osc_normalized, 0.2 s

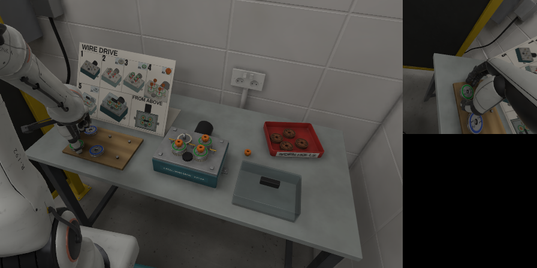R 486 248 33, 0 0 -100, 74 68 0, 56, tips 21 28 177, 34 105 178, 9 105 178, -14 57 94, -30 56 84. Base. Camera -69 -294 699, 72 10 -68, 18 -98 4

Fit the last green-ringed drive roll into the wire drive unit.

[0.000, 0.000, 0.000, 0.000, 0.000, 0.000, 0.24, 0.000, 0.030, -0.001, 0.000, -0.025, 0.000, 0.000, -0.031, 0.000, 0.000, 0.000, 0.000, 0.000, 0.000, 0.000, 0.000, 0.000, 0.000]
